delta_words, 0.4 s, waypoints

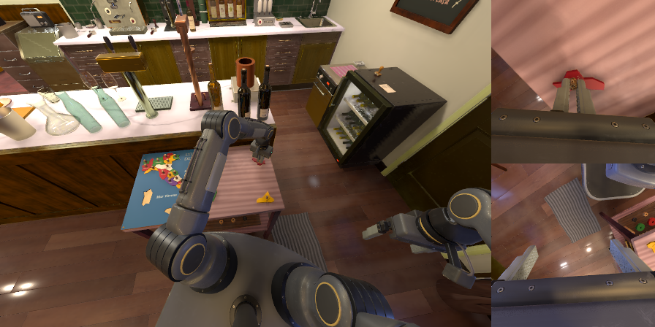R 390 479 88, 0 100 0, -96 0 28, 110. L 81 737 559, 0 100 0, -86 -1 51, 10. Base. Camera 766, 0 81 59, 100 0 0

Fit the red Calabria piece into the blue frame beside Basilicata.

R right 0 tipaway 0 L left 14 up 38 near 9 ccw 5 close 4 B500500500
